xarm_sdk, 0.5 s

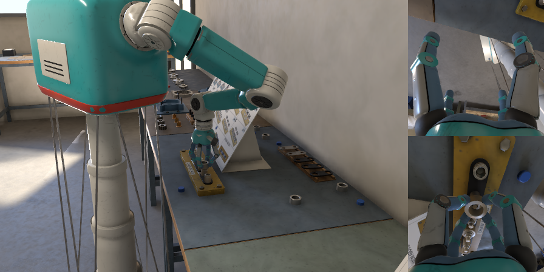R 278 -162 71, -1 0 -100, -43 90 0, 29, tips 0 -21 123, 21 0 122, 0 21 122, -21 0 123. L 323 228 222, -1 0 -100, 50 -87 -1, 126, tips 0 73 123, 73 0 123, 0 -73 123, -73 0 123. Base. Camera -523 -1038 597, 64 69 -34, 74 -68 -1
right.set_servo_cartesian([278.5, -162.1, 71.3, 180.0, -0.5, -154.7])
right.set_gripper_position(195)
right.move_thumb(0.0, -21.5, 122.6)
right.move_index(21.4, 0.0, 122.3)
right.move_middle(0.0, 20.9, 122.3)
right.move_ring(-20.9, 0.0, 122.6)
left.set_servo_cartesian([323.5, 227.5, 222.3, -179.7, 0.4, 29.8])
left.set_gripper_position(850)
left.move_thumb(0.0, 72.7, 123.1)
left.move_index(72.8, 0.0, 123.1)
left.move_middle(0.0, -72.8, 123.1)
left.move_ring(-72.8, 0.0, 123.1)
base.move(0.0, 0.0, 0.0)

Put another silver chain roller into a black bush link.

right.set_servo_cartesian([278.7, -162.5, 41.9, 180.0, -0.5, -154.7])
right.set_gripper_position(97)
right.move_thumb(0.0, -6.1, 115.1)
right.move_index(-0.2, 0.0, 110.7)
right.move_middle(0.0, -0.9, 110.6)
right.move_ring(1.9, 0.0, 110.8)
